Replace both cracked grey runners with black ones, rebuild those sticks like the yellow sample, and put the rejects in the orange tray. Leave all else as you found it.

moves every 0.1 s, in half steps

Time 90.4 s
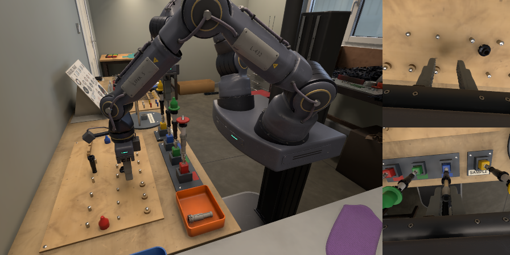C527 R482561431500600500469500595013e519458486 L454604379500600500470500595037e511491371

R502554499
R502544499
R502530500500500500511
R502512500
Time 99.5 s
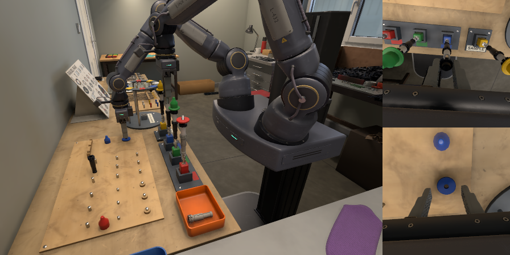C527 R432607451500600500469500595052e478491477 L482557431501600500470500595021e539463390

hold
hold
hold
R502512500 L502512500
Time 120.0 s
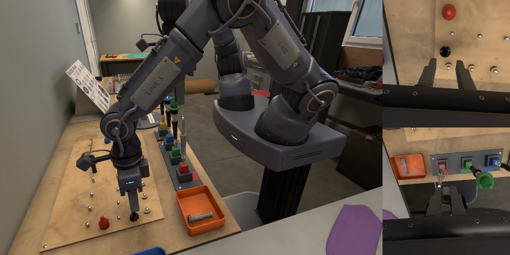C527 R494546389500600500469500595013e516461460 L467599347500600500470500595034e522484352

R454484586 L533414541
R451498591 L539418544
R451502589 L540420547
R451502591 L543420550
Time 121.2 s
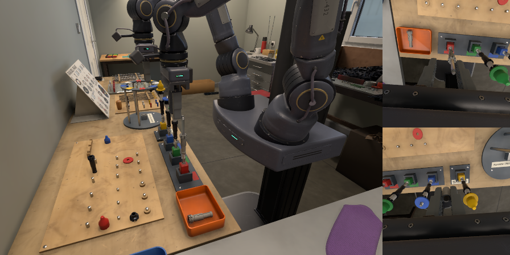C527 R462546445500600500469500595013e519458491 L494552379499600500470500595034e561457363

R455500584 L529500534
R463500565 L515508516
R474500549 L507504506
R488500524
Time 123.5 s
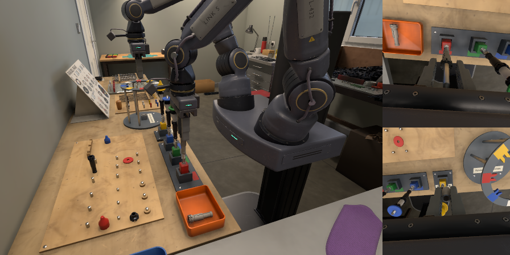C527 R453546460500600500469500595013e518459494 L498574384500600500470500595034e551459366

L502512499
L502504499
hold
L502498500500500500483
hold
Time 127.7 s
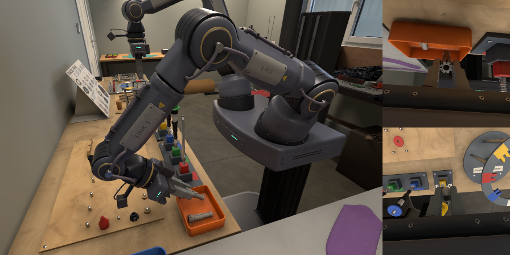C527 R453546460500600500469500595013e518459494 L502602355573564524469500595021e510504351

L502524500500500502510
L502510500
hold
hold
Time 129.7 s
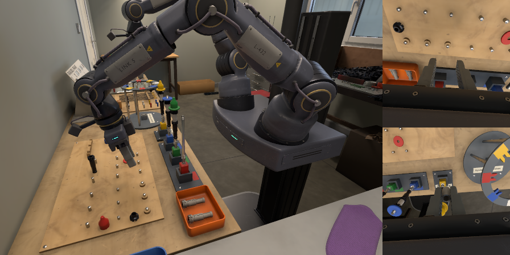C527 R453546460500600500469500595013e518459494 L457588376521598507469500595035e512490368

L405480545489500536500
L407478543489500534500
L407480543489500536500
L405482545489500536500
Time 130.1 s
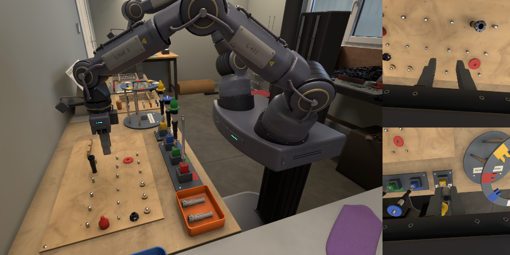C527 R453546460500600500469500595013e518459494 L437584385495600498469500595035e510491377

L407486545489500536500
L414506539489500534500
L424528535489500534500
L454542520492500525500
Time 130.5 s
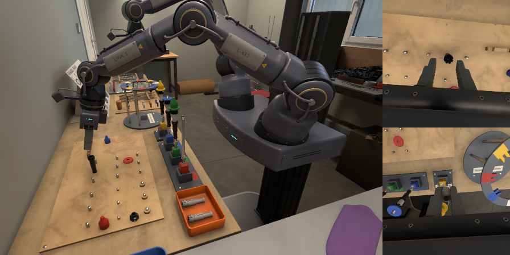C527 R453547460500600500469500595013e518459494 L419587394472596491469500595035e507497388

L484542506496500516500
L499528498498500508500
L503510497
hold
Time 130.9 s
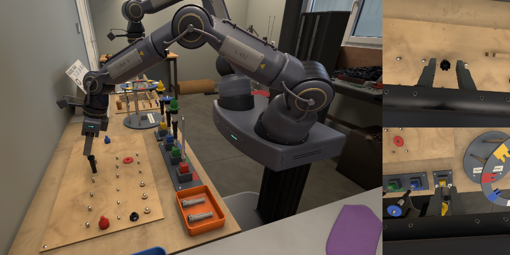C527 R453546460500600500469500595013e518459494 L418592394468594489469500595035e505499390

hold
hold
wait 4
L506518499
L510538500
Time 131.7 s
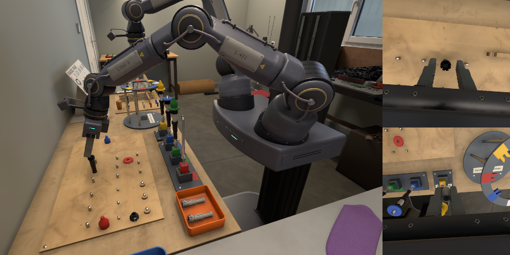C527 R453546460500600500469500595013e518459494 L418595394468594490469500595035e505500390

L508544500
L504532499
L502518499
hold
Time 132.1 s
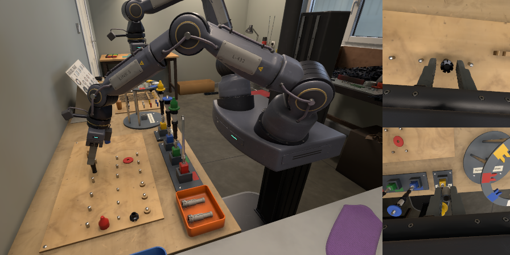C527 R453547460500600500469500595013e518459494 L419601394468594489469500595035e504503391

hold
L502498500500500500482
hold
hold
hold
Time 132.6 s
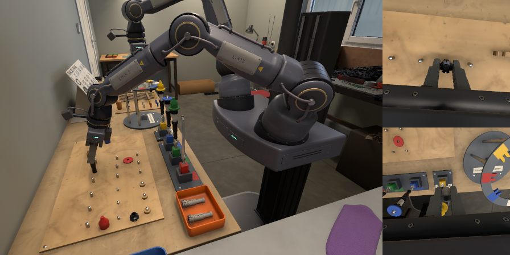C527 R453546460500600500469500595013e518459494 L419601394468594489469500595021e504504391

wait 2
L502496499500500500495
L502488499
L502476499
L504464499
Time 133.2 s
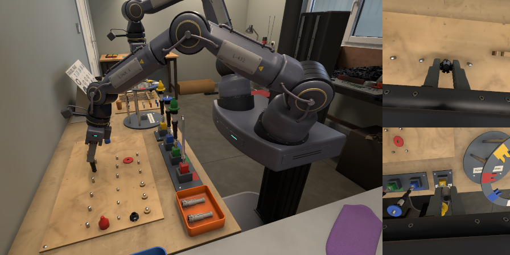C527 R453547460500600500469500595013e518459494 L419599394468594489469500595021e504502391

L506450499
L523432497
L543416492
L567414488
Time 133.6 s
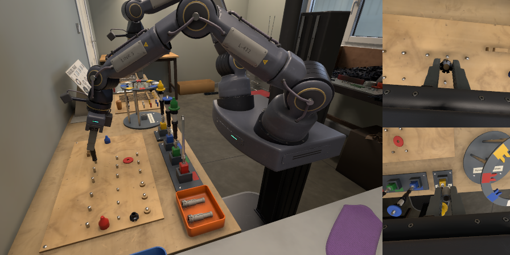C527 R453547460500600500469500595013e518459494 L423585393467594489469500595021e510491390

L581424487500500500500
L587436488
L592438485
L594438486
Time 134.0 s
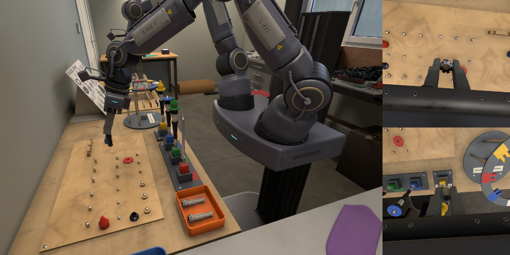C527 R453547460500600500469500595013e518459494 L438572391467594490470500595021e526473387

L594440486
L594440486
L594438486
L594438486
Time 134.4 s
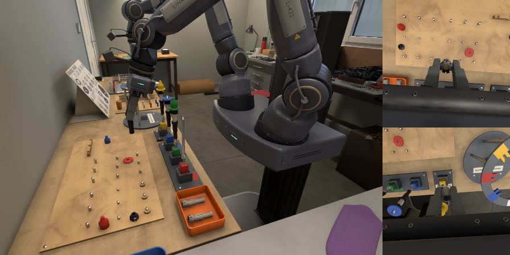C527 R453547460500600500469500595013e518459494 L460558388467594490469500595021e544460382

L594440486
L592440485
L592438486
L594440486
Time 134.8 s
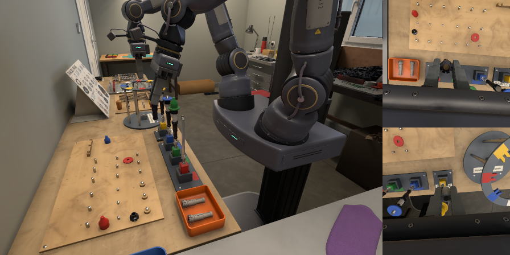C527 R453547460500600500469500595013e518459494 L479545386467594490470500595021e566454373

L590446485
L571466489
L551484492
L528496496
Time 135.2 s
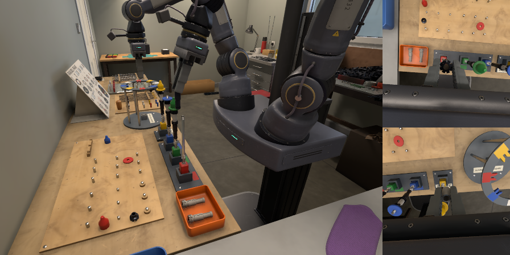C527 R453546460500600500469500595013e518459494 L495538383467594490470500595021e582454363

hold
hold
hold
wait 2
L501498502
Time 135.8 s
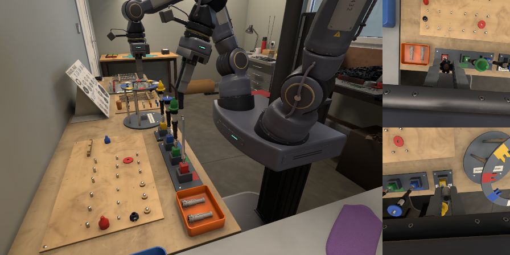C527 R453546460500600500469500595013e518459494 L496538383468594489469500595021e583454362

hold
hold
hold
L506512499
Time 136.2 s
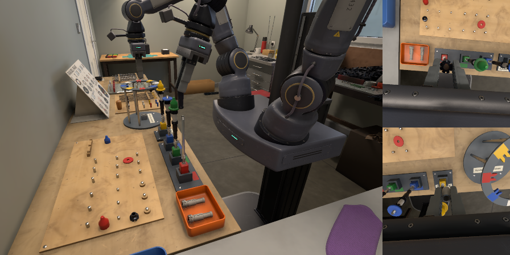C527 R453546460500600500469500595013e518459494 L496538383468594489469500595021e583454362

L510524500
L510526500
L506520501
L502518500
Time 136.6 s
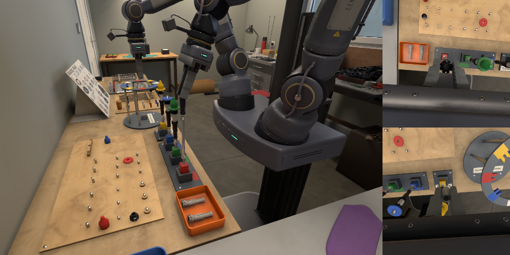C527 R453546460500600500469500595013e518459494 L497542384468594489469500595021e582454363

L502516500
hold
hold
L502500499
hold
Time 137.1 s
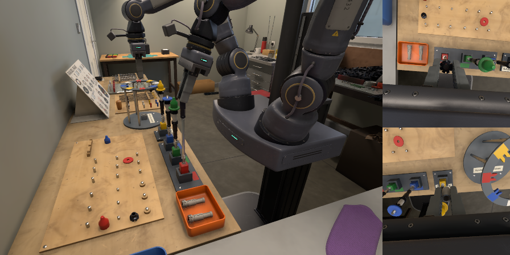C527 R453546460500600500469500595013e518459494 L497545384467594489469500595021e581454363

L502504500
L502520500
L502542500
L502570500
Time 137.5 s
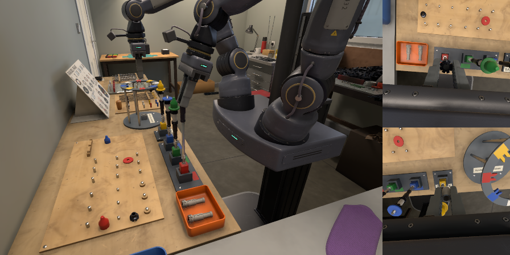C527 R453546460500600500469500595013e518459494 L497549383468594489469500595021e578454365

L502592500
L502598500
L502586500
L502564500
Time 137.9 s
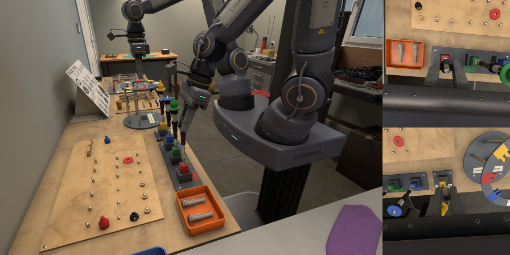C527 R453546460500600500469500595013e518459494 L497567384468594489469500595021e564454375

L502542499500500500511
L502518499
L502504499
hold
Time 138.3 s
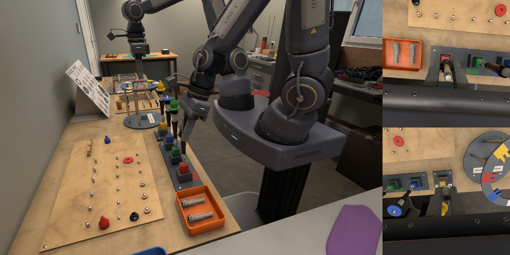C527 R453546460500600500469500595013e518459494 L497575383468594489469500595022e559455379

hold
L502498500
L502496500
L502482500
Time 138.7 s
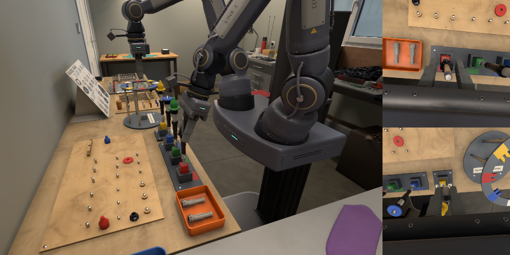C527 R453546460500600500469500595013e518459494 L497574383468594489469501595032e559455379

L502466500
L502446500
R505498497 L502432500
R513498481 L502418499
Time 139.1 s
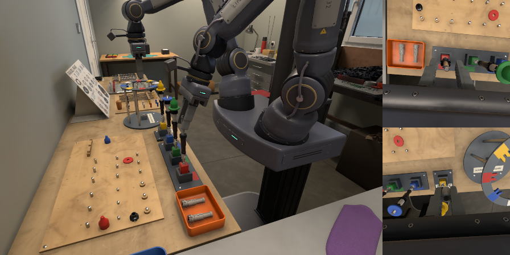C527 R454546460500600500469500595013e518459494 L497562384468594489469500595032e568453372

R524498461 L499420496500500500505
R538500437 L483448477503500497500
R547500419 L463488456504500491500
R551500411 L454526443503500486500
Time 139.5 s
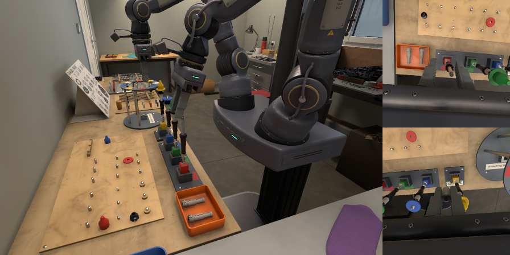C527 R460547448500600500469500595013e518459492 L493553379470595491469499595032e573454367

R551500408 L453552441503500486500
R553500408 L454566443503500488500
R556498407 L454568443503500488500
R555498409 L456566446503500488500
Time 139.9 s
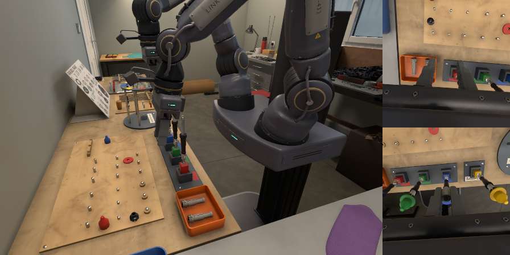C527 R473547426500600500469500595013e517458484 L481568365482598494470500595037e553458368

R553500408 L456564446505500489500
R554500406 L456566444505500489500
R554500406 L454568443503500488500
R553498408 L456568446503500488500
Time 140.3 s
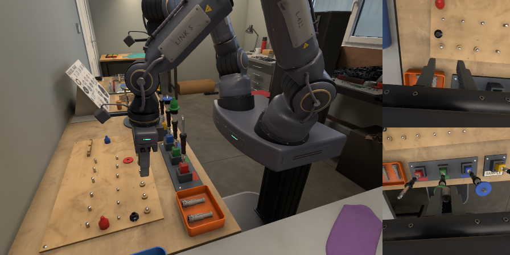C527 R484547406500600501469499595013e516459473 L471583353491600497470500595037e535468363

R553500408 L459570449503500488500
R553502410e493514436 L468576461504500491500
R552506416e493518436 L480582474504500491500
R538514437 L492568490502500492500
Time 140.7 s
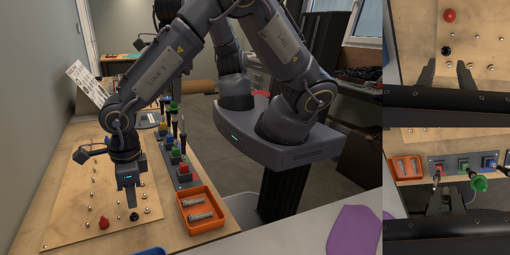C527 R494548387500600501469499595013e515462460 L465599345499600500470500595037e521483356

R527518457 L499552498
R513512481 L501526502
hold
hold
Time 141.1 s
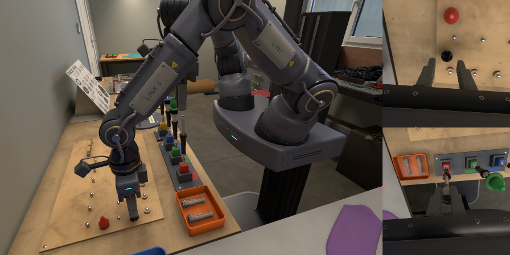C527 R497550383500600500469500595013e515463454 L465605345500600500470500595037e517488356

hold
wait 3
R501498504 L500498502
hold
hold
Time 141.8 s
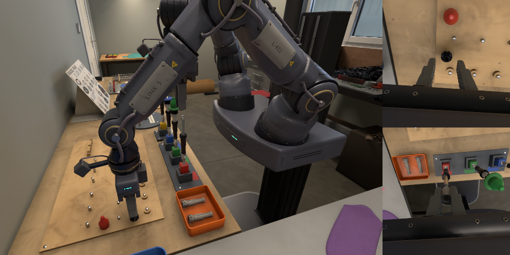C527 R496550384500600500469500595013e515463455 L465605345500600500470500595037e517488356

hold
R505510503
R510520502
R508522502
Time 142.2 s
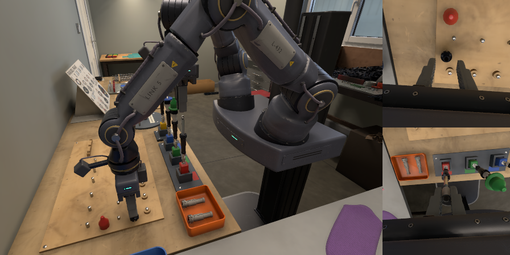C527 R497552384500600500469500595013e514464454 L465605346500600500470500595037e517488356

R503518503
R501514502
R501512502
hold
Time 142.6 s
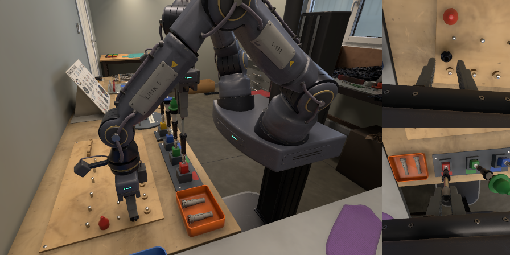C527 R497556384500600500469500595013e514464453 L465605346500600500470500595037e517488356

R501502502
hold
hold
R501514502 L501518502
R502532500 L501538502
